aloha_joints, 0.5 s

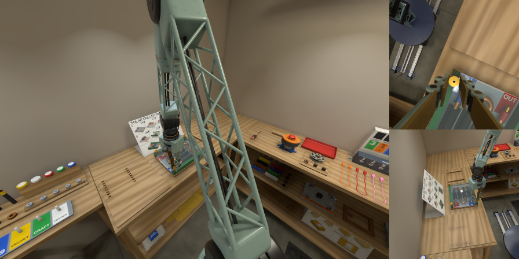R joints 20 32 130 -1 18 -125, 566 -195 90, 0 0 -100, 96 26 0, 26. Torso joints 158. Base. Camera 43 146 759, 60 -60 -53, -71 -71 0
[0.347, 0.560, 2.272, -0.011, 0.308, -2.174, 0.15, 0.158, 0.000, 0.000, 0.000]

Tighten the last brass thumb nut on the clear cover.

[0.349, 0.562, 2.271, 0.001, 0.308, -1.377, 0.00, 0.158, 0.000, 0.000, 0.000]
